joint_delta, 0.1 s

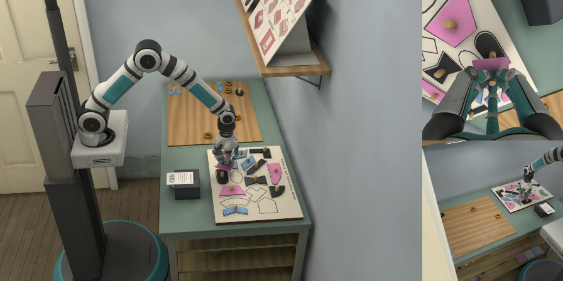R joints 0 37 101 0 42 -92, 602 0 89, 0 0 -100, -3 100 0, 10, tips 0 -14 146, 12 -4 146, 7 10 146, -8 11 146, -13 -4 146. Torso joints 673. Base. Camera 432 -1518 1353, 5 80 -60, 100 -7 -1

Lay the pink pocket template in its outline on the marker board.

R545540427499534396490t500511494i483507488m489486489r511485489l517506489
